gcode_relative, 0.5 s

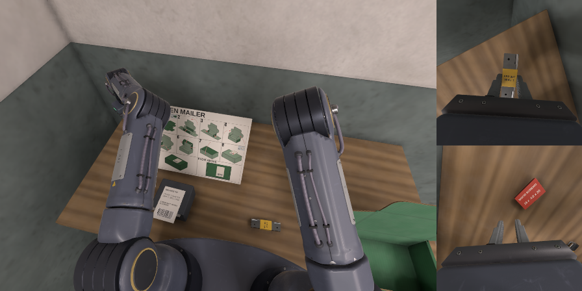R 559 -179 885, 0 -1 -100, -89 -45 1, 25. L 624 494 885, 9 14 -99, 84 -54 0, 31. Base. Head 10 54. Camera 47 14 1581, 58 10 -81, 17 -98 0

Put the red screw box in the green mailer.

T1 G91 G1 X-6.9 Y-16.9 Z0.7 A0.5 B-0.1 C30.2 S71.0
T2 G91 G1 X0.0 Y0.0 Z0.0 A0.0 B0.0 C0.0 S24.8
